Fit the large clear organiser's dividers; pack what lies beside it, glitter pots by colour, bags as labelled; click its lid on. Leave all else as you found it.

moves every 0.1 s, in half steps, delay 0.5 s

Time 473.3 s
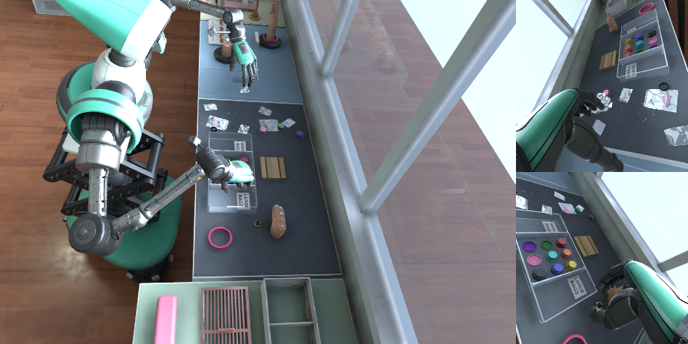C552 R512727405500600500576499565031t516524624i523569625m506570625r490540566l479539560e430716353 L514731541499600501442499581092t515512623i521410626m504401626r487409622l469405607e431696606

R474506432498484500500 L499504408502492504500
R482504454498490500500e490496497 L499504408504492504500e579518444
R492500477498494502500e489484491 L499504410504494504500
Re493482491 L499506410504494504500
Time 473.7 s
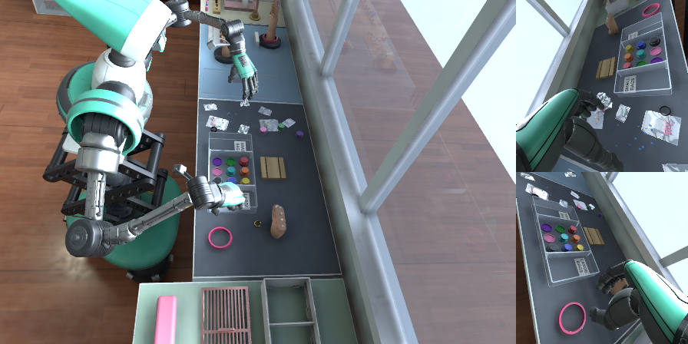C552 R505729386501600501566499575031t516524624i523569625m506570625r490540566l479539560e424727357 L514731522496600505437494578092t515512623i521410626m504401626r487409622l469405607e447705601

L499508408502492504500
R500500500500500500500 L499508408502492502500
L498510410504494502500
L498510410504494504500
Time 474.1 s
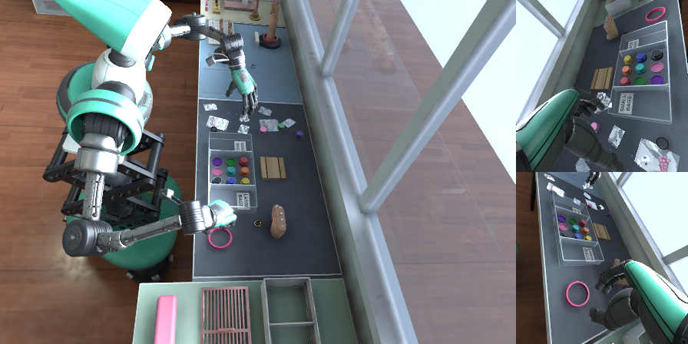C552 R500730373501600501559499581031t516524624i523569625m506570625r490540566l479539560e421730358 L513732502493599508433490574092t515512623i521410626m504401626r487409622l469405607e465712590

L498510410502492504500
L498512410502492504500
R500498500 L499514410504492504500
L499514410504492504500
